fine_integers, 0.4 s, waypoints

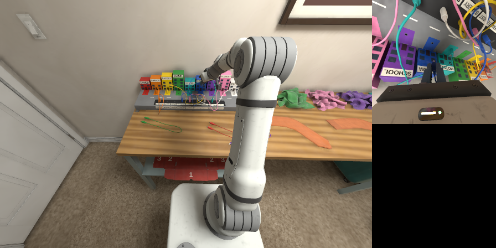R 738 55 134, 53 31 -79, -50 86 0, 10. Base. Camera 1 151 578, 65 1 -76, 2 -100 0
73830,5500,13446,-6510,24050,2203,1025,0,0,0

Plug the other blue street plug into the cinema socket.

74190,4785,12205,-6508,24061,2213,0,-3,-5,6
